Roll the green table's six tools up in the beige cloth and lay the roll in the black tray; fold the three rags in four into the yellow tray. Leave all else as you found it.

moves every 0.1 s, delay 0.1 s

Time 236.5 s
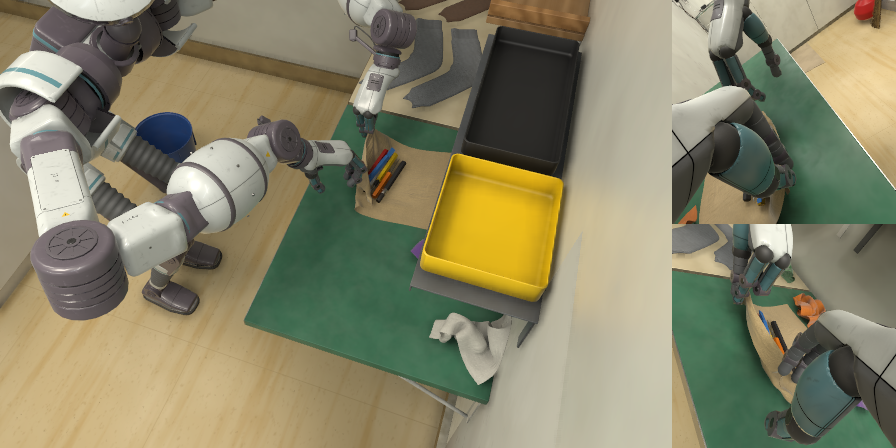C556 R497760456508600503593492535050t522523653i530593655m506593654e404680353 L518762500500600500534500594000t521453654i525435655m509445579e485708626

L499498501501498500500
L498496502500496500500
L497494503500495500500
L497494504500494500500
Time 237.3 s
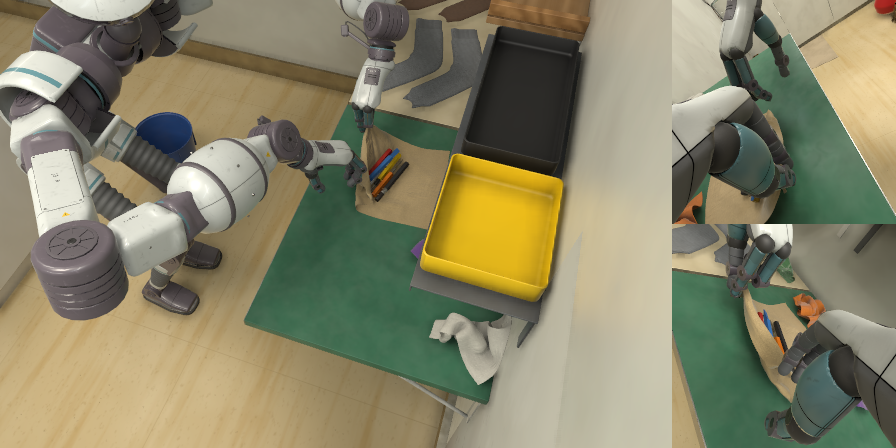C556 R497760456507600503593492535050t522523653i530593655m506593654e404680353 L516758503500600500521500598000t521452654i525435655m509445579e482706631

L496493504499493500500
L496494504500493500500
L497494503500494500500e495494506
L498495502500496500500e496493505
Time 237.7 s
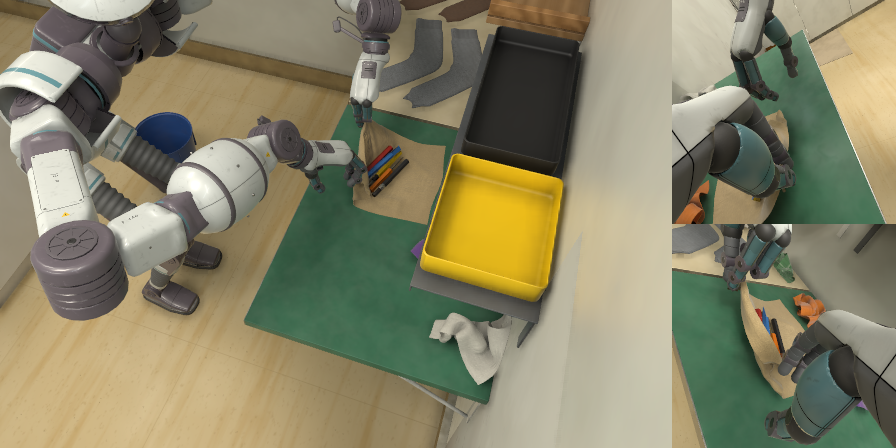C556 R497760456507600503593492535050t522523653i530593655m506593654e404680353 L515755504500600500511500599000t521452654i525435655m509445579e479704634

Le498498503
L499499501500499500500
hold
L500499500
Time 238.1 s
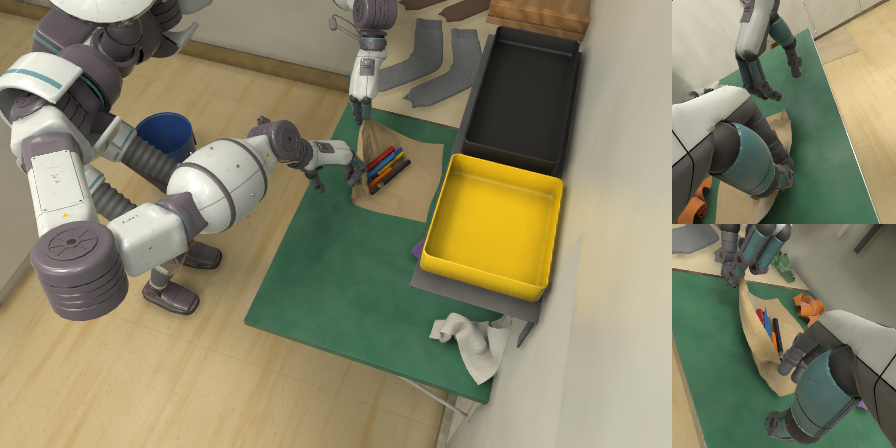C556 R497760456508600503593492535050t522523653i530593655m506593654e404681353 L514754505500600500508500600000t521452654i525435655m509445579e478704635

hold
hold
R500500501501500499500t500499500i500501500m500501500 L500500500500499500500
R500500502501501498500t500498500i500502500m500502500 L500500500500497500500
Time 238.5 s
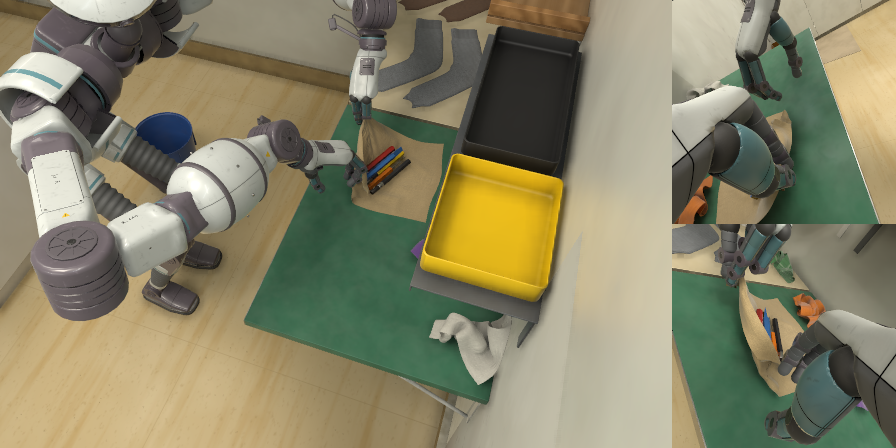C556 R497760456508600503593492535050t522523653i530593655m506593654e404681353 L514754505500600500508500600000t521452654i525435655m509445579e478704635

R500500504501502496500t500497500 L500500500500495500500
R500500506501503495500t500498500 L500499500500493500500
R500501508502504493500t500498500i500502500m500502500 L501500501500490500500
R500501510503504492500 L501500501500488500500
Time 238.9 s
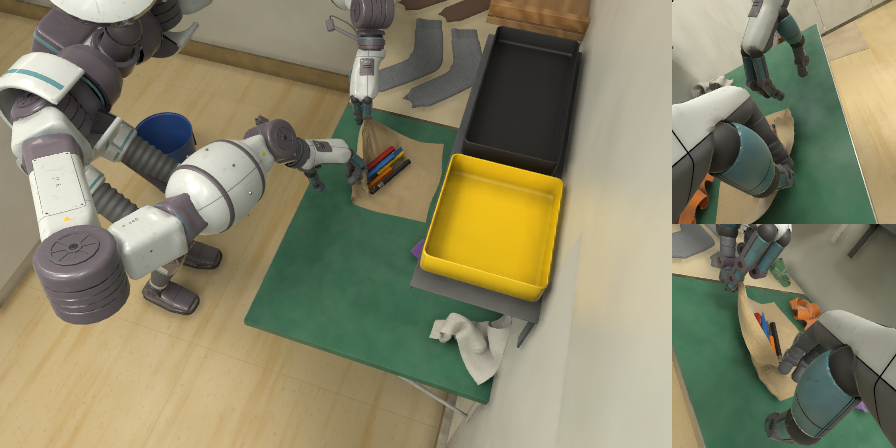C556 R498760458513599504594486532054t521521653i530595655m506595654e405685352 L514754504500600500500500600000t521452654i525435655m509445579e477703636

R501501512503505490500t500497500i500503500m500503500 L500500501500487500500
R501501513502506489500t500499500i500501500m500501500 L500500500499486500500e494494506
R501501514502506489500t500497500i500503500m500503500 L500501500499485500500
R501501514503505488500t500499500i500501500m500501500 L500500501500484500500
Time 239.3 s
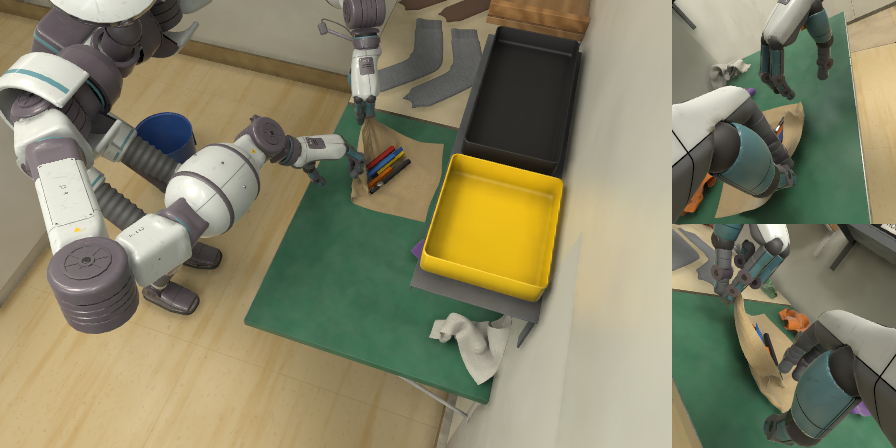C556 R499760463528596506593472524058t521519653i530597655m506598654e408693352 L515754505500600500480500598000t521452654i525435655m509445579e475701638

R501502514503506488500t500497500i500503500m500503500 L500501501500484500500
R501502515503506488500t500499500i500501500m500501500e515526506 L501500500500484500500
R502501515502506489500t500497500i500503500m500503500e518523509 L500500500500485500500
R502502514502505489500t500499500i500501500m500501500e517522510 L500500501500485499500
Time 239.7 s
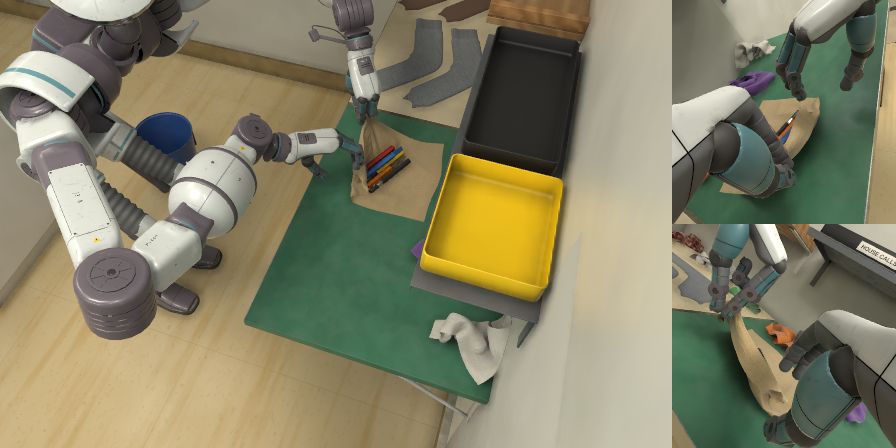C556 R500760469544590507588456515063t521517653i530600655m506600654e413704355 L515755505499600500458500591000t521452654i525435655m509445579e475701639

R502501513502505489500t500496500i500503500m500503500 L500500501500486499500
R501502512501504490500t500498500i500501500m500501500 L500500500500487500500
R503502511501504491500t500496500i500503500m500503500 L500500500500490500500
R505502510500504492500t500499500i500501500m500501500 L501500500500492500500
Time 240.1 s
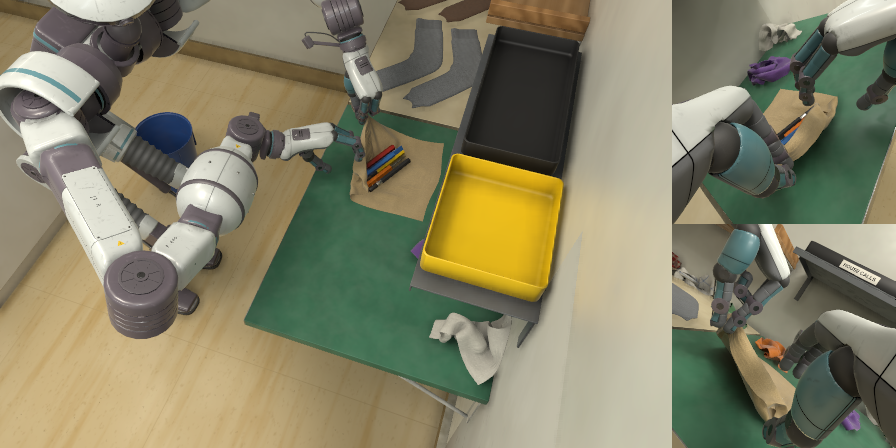C556 R501760475557582506582443508068t521514653i530602655m506602654e420713359 L515755505500600500441500581000t521452654i525435655m509445579e475701639

R506503510500504492500t500497500i500504500m500503500 L501500501500494500500
R507503510500504491500t500499500i500501500m500501500e517517515 L500500501500496500500
R509504509500504490500t501497500i500503500m500503500e516516514
R510504509500503491500t501499500i500501500m500501500
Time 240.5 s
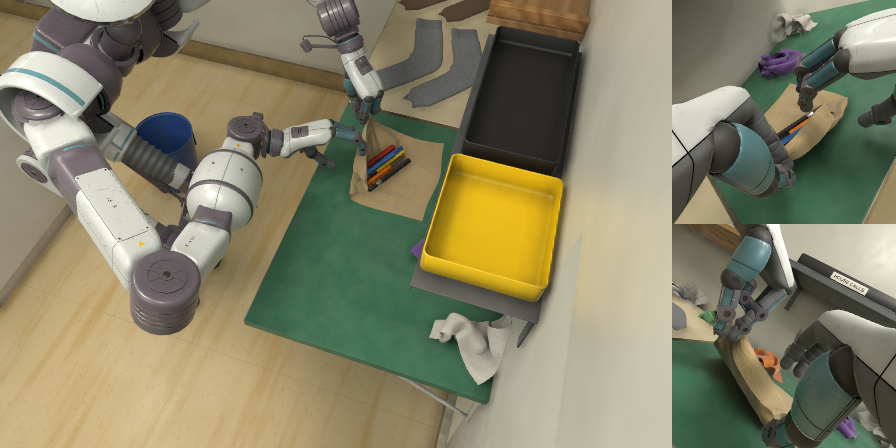C556 R505761479567574503574433503072t521512653i530605655m506604654e426720365 L515755505500600500436500576000t521452654i525435655m509445579e475701639

R510504509500503492500t500496500i500503500m500504500
R509503508500503492500t500499500i500501500m500501500
R508502507500503493500t500496500i500503500m500504500 L500500500500499500500
R507502506500502494500t500499500m500501500
